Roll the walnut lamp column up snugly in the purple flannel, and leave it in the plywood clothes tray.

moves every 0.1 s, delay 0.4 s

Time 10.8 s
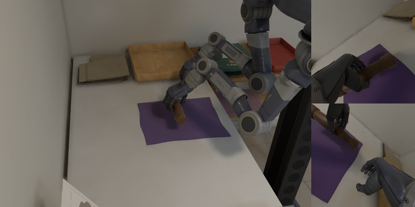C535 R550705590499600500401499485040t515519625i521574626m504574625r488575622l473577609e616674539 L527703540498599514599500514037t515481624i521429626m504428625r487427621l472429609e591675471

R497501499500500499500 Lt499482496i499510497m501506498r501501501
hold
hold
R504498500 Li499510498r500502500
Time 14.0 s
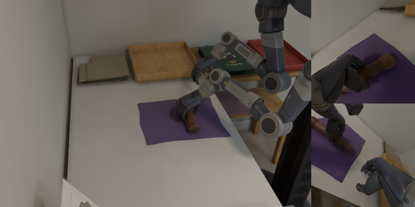C535 R562705591500600500401500485040t515519625i521574626m504574625r488575622l473577609e632675540 L539716540498599514599500514046t515485625i521424626m504424625r488423622l472423609e610677471

hold
L501498499
L501492499
L502483499
L504471498
R501500499 L511469492499500500500
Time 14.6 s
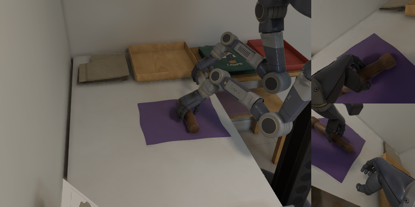C535 R562705591500600500401500485040t515519625i521574626m504574625r488575622l473577609e632675540 L539716540498599514599500514050t515486625i521421626m504421625r488420621l472418609e610677471

R502501496 L525480481496499500500
R503502490 L538493472494499499500
R504504483 L543500469494499498500
R505507477 L543504469494499499500
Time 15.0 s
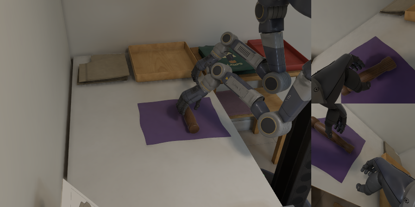C535 R562705591500600500401500485040t515519625i521574626m504574625r488575622l473577609e632675540 L540707539498599514599500515050t515486625i521421626m504421625r488420621l472418609e609676471

R506511472500499500500 L543509470494499499500
R505514472e515478475 L540515473495499499500
R504517479e511482481 L534522479497500499500
R503517487501499500500e507490490 L525524486
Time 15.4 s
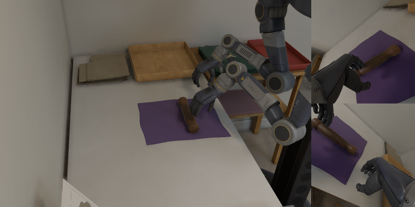C535 R562706585500600500401500485040t515519625i521574626m504574625r488575622l473577609e634672536 L555704527499600506599500516050t515486625i521421626m504421625r488420621l472418609e621681468

R502513495e503496496 L516520492
R500508500 L509512497499500500500
L504505499
hold
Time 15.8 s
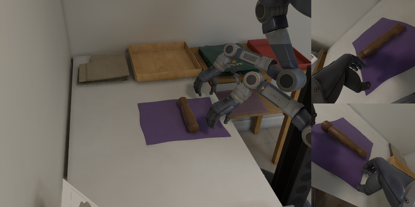C535 R564713575500600500401500484040t515519625i521574626m504574625r488575622l473577609e639664527 L571711516500600501599500517050t515486625i521421626m504421625r488420621l472418609e648682466

hold
L500500501
hold
R501501500 L501500500t500499500i500502500m500502500r500505500l500505500
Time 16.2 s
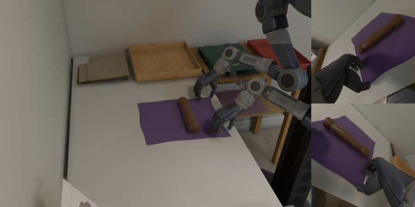C535 R564716574500600500401500483040t515519625i521574626m504574625r488575622l473577609e640663526 L574716514500600500599500517050t515486625i521421626m504421625r488420621l472418609e658680466

R501503500 L501502500t500495500i500503500m500501500
R501504500 L501504500t500498500i500502500m500502500r500501500l500501500
R501504500 L502505500t500497500i500502500r500502500l500501500
R501504500 L502504500t500491498i500505499m500504499
R501503500 L501504500t500499500i500501500m500501500
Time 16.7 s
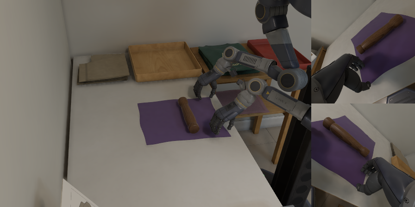C535 R564716574500600501401500483040t515519625i521574626m504574625r488575622l473577609e640663526 L574716514500600500599500517049t515485625i521421626m504421625r488421621l472419609e658680466

R501503500 L501503500t500493499i500504500m500502500
R501503500 L501502500t500503500i501500500
R501502500 L501502500t500502500
R501502500 L500503500i500499500
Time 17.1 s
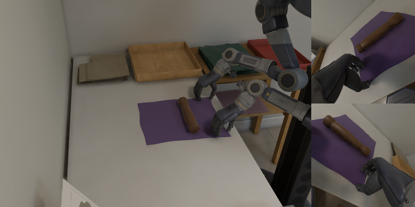C535 R564718574500600501401500483040t515519625i521574626m504574625r488575622l473577609e640663526 L574718514500600500599500517041t515481624i521424625m504424625r488424621l472422609e659680466

R500503500 L501504500
R501504500 L501505500t500502501m499500501
R500500500500500500500 L500500500t500503501
L501500500
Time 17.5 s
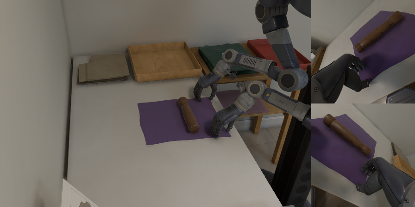C535 R564719574500600500401500483040t515519625i521574626m504574625r488575622l473577609e641663526 L574719514500600500599500517038t515479624i521427625m504425625r488425621l472423609e659680466

R500500500
Lt500502500m500499500
hold
hold
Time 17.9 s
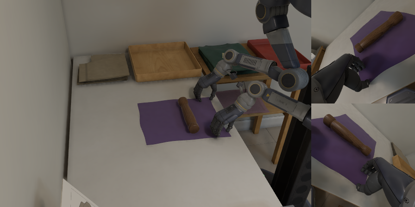C535 R564719574499600500401500483040t515519625i521574626m504574625r488575622l473577609e641663526 L574719514500600500599500517038t515479624i521426625m504426625r488425621l472423609e659680466

R499502500t500505500i500495500m500496501r500495500l500496500 L499502499t500496500i500504500m500504500r500504500l500504500
R497503500t500506500i500494500m500495500l500495500 L497503499t500495500i500505500m500505500r500505500
R496503499i500494500m500495500r500495500l500495500 L496503498m500505500l500505500
R495503499t500505500i500494500m500495500r500495500l500495500 L495503498t500494500i500505500m500505500r500504500l500505500
R495503499t500506500i500494500m500495500r500495500l500495500 L494503499i500505500m500505500r500504500l500505500
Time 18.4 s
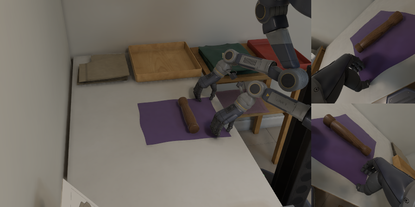C535 R564719574500600500401500483040t515519625i521574626m504574625r488574622l473577609e641663526 L574719514500600500599500517039t515480624i521426625m504426625r488425621l472423609e659680466

R495503499i500494500m500495500r500495500l500495500 L494503499t500494500i500505500m500505500r500504500l500505500
R495503499t500507499i500494499m500495500r500495500l500495500 L495503499t501494500i500505500m500505500r500504500l500505500
R496503499t500508499i500494500m500495500r500495500l500495500 L496503498t501493499i500505500m500505500r500504500l500505500
R496503499t500508499i500494500m500495500r500495500l500495500 L496504498t501497499i500505500m500505500r500504500l500505500
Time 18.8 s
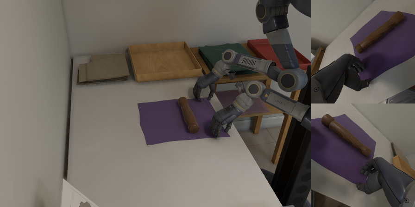C535 R562719574499600501401500483029t515523625i521566626m504567625r488567622l473570609e640664527 L572719514500600500599500517030t515478625i521433625m504433625r488431621l472429609e658680467

Ri500495500m500495500r500494500l500495500 L496504499i500505500m500505500r500504500l500506500
R498503500t500505500i500495500m500496500r500494500l500495500 Li500505500m500505500r500504500l500505500
R499503500t500504500i500495500m500496500r500494500l500495500 L499503499i500504500m500504500r500504500l500506500
R499503500t500505500i500495500m500496500r500494500l500495500 L499503499i500505500m500504500r500505500l500506500
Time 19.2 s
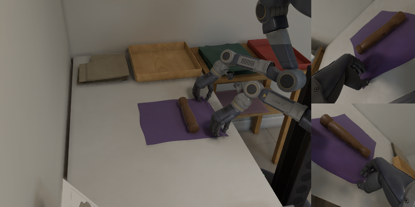C535 R560719574500600501401500483017t515528625i521559625m504561625r488561622l472564609e640665528 L571719513500600500599500517020t515474625i521439625m504439625r488436621l472436609e656681467

Rt500507499i500494499m500495500r500494500l500495500 Li500505500m500504500r500505500l500506500
Rt500507499i500494498m500495500r500494500l500495500 L500503500i500505500m500504500r500505500l500506500
Rt500508499i500494498m500495500l500495500 Li500505499m500504500r500505500l500506500
Rt500503500m500495500l500495500 Li500505499m500505500r500505500
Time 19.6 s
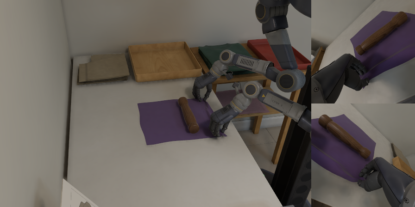C535 R559719573499600501401499483007t515532625i521554626m504555625r488554622l472558609e639665528 L570719513500600500599500517014t515474624i521445625m504445625r488441621l472443609e655681467

R500503500t500509498i499497499m500498499 Lr500505500
R499500500t502522493i499491497m500495497 L499499500t501492499m500500499r500505500
R496496500t504533486i498486493m501492495l501499500 L496495499t502479495i499508497m500502498
R493489500t504533484i498484492m501491495 L492489498t503470490i498513494m501505497
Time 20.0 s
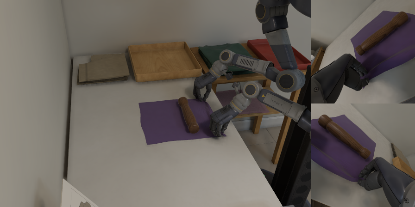C535 R559719573499600501401500483003t515533625i521550625m504551626r487548622l472552609e639665528 L569719513500600500599500517008t515474624i521451625m504450625r488447622l472450610e655681467

R492484499m501490495e494503503 L491484498t503471488i498515492m501507497
R493486498t503526487i496485493 L493486499t503471488i497516492m501508497
R495490499 L495490499i496516492m500509496
R498495500i497483492 L498494499t502471488
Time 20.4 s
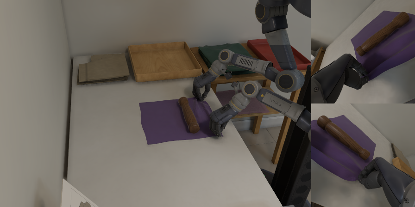C535 R558718573500600501401500483000t516542623i523547625m504551626r488547622l472549609e639666529 L568718513500600500599500517000t516467623i521453625m504452624r488453622l472452609e654681467

R500498500i498481491 Lt502470487m501510495
Lm502509496
hold
Ri497482492 Lt502470487
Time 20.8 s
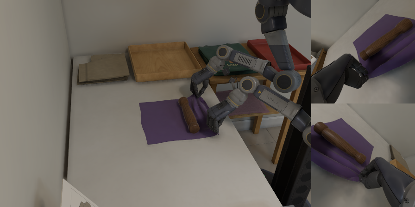C535 R555713573500600501401500483000t515544623i521551626m504550625r488547622l473549609e637667530 L565713512500600500599500517000t516466624i522452625m503452625r488453622l472452609e649682466

hold
L501501501
Rt503526487
hold
hold
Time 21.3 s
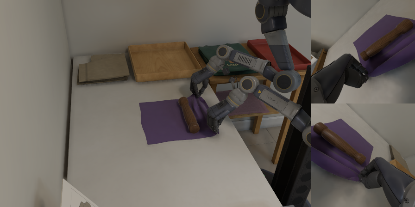C535 R555712573500600501401500483000t515544623i522550625m504550625r488547622l473549609e637667530 L565712512500600500599500517000t517465624i522452625m502454625r488453622l472452609e649682466

Rm501490495
R498497500 L499498499
R494494499 L495495499
R488491498 L487490497
R479486496 L479486496
R472486494499500500500e484517524 L473486494
